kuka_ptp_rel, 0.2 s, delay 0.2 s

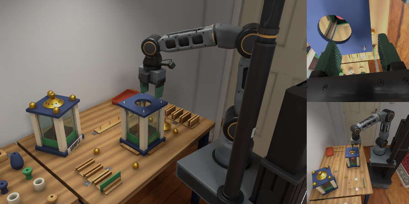R joints -34 -4 110 1 74 -68, 347 197 1050, -1 1 -100, -98 -21 0, 62. Torso joints 414. Base. Camera -392 776 1516, 69 -55 -48, -61 -79 2

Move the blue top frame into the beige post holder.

PTP_REL {A1 0.39, A2 0.07, A3 0.26, A4 0.00, A5 -0.34, A6 -0.39}
